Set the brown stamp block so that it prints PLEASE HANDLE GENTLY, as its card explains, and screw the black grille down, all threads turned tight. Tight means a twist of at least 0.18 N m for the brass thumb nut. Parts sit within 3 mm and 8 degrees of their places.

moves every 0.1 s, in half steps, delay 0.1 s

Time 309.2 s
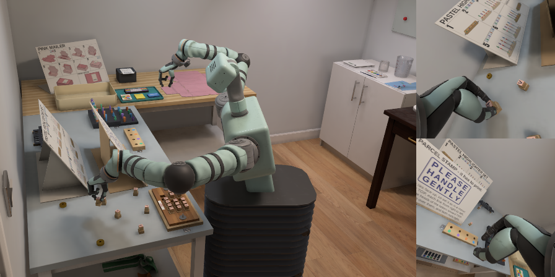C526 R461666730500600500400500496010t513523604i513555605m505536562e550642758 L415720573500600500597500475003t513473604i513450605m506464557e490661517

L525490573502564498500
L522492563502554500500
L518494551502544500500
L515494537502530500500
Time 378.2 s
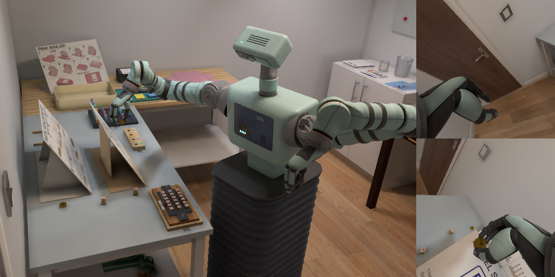C526 R427666623499600499426499433018t513523604i520554605m505553605e462661700 L562639474499600500574501567010t513477605i512445605m505463562e647608518

hold
hold
B500500497
B498499487
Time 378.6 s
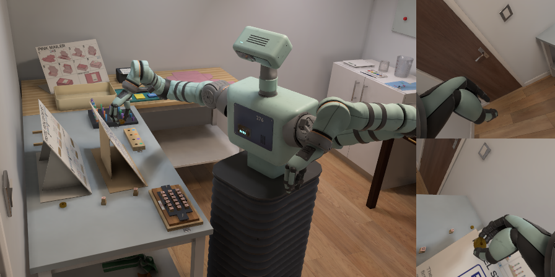C526 R427666624500600500426500433018t513523604i520554605m505553605e463660700 L561639474499600500574501567010t513477605i512445605m505463562e647608518

B497497473
B495495459
B493494447
Ri498490498 B492494438
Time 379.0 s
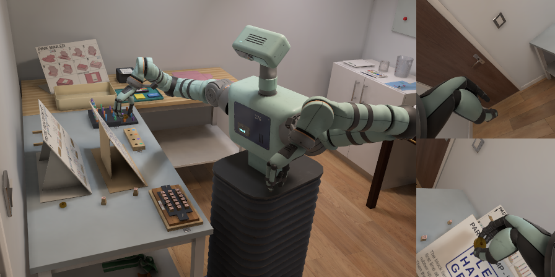C526 R429666639500600500420500441018t513523604i520554605m505553605e470660710 L548639477499600500580501560010t513477605i512445605m505463562e639608514

B492493432
B492493429
B491493429
B491493432
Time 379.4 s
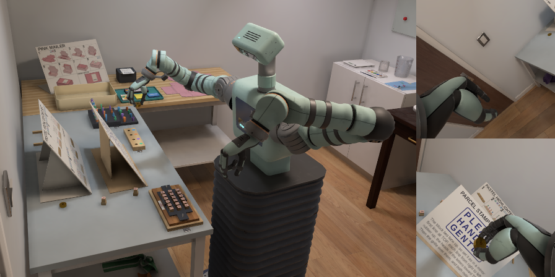C526 R438666673500600500409500459018t513523604i520554606m505553605e492660733 L520639490499600500591501542010t513477605i512445605m505463562e618608506

B493494438
B494495447
B495495458
B496497472
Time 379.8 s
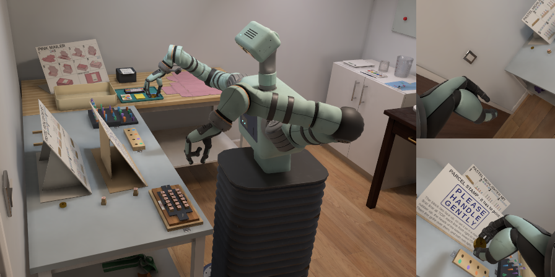C526 R451666700500600500403500475018t513523604i520554606m505553605e516660749 L500639505499600500597501525010t513477605i512445605m505463562e597608503

B498499486
B501499491
B503499484
B505499471
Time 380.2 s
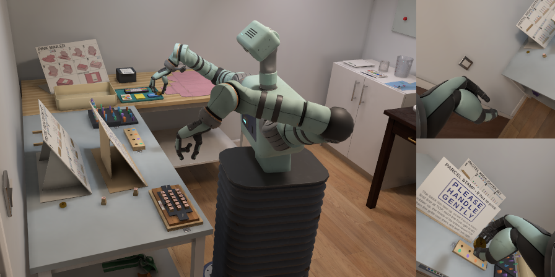C526 R455666706499600500402499481018t513523604i520554606m505553605e524660754 L494639509499600500598501520010t513477605i512445605m505463562e590608503

B507498458
B509496446
B510496437
B511496431
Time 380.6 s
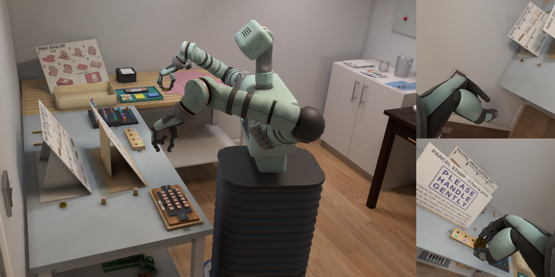C526 R464666722500600500400500495018t513523604i520554606m505553605e537660759 L474639522499600500600501506010t513477605i512445605m505463562e571608502

Ri498489496 B511495428
B511495429
B511496433
B510497440
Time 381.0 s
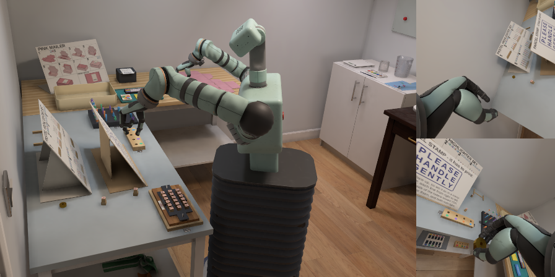C526 R482666745500600500401500516018t513522604i520553606m505553605e561660765 L449639547500600500599501484010t513477605i512445605m505463562e540608506

B508497449
B506497461
B504498474
hold
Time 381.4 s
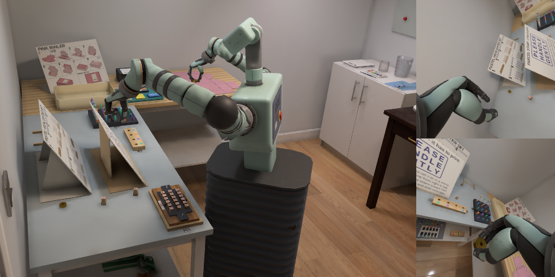C526 R496666757500600500405500530018t513522604i520553606m505553605e579660765 L435639566500600500596500470010t513477605i512445605m505463562e517608514

hold
hold
hold
hold
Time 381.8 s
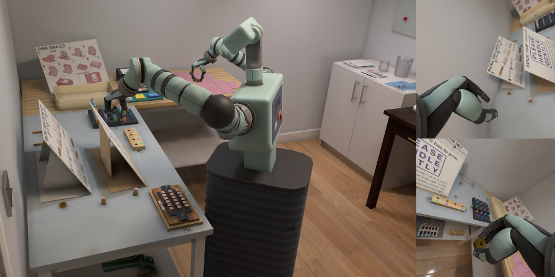C526 R497666758500600500405500531018t513522604i520553606m505553605e581660765 L435639567499600500595501470010t513477605i512445605m505463562e515608515

hold
hold
hold
hold
Lt500501500i500499500
